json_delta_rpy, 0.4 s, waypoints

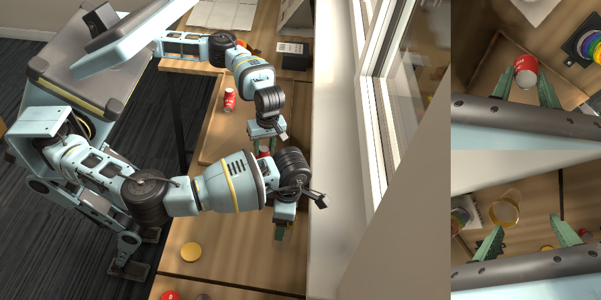R 659 -301 173, -1 1 -100, 0 -100 -1, 78. L 589 6 101, 0 0 -100, -92 -40 0, 39. Base. Camera 614 -846 1002, -12 67 -73, 98 17 0

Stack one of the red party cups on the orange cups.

{"right": {"position": {"x": -0.1, "y": -0.1, "z": -0.4}}, "left": {"position": {"x": -84.5, "y": -97.3, "z": 101.2}, "rotation": {"roll": 0.0, "pitch": -0.2, "yaw": 7.6}}, "base": {"forward": 0.0, "left": 0.1, "turn_left": 0.0}}
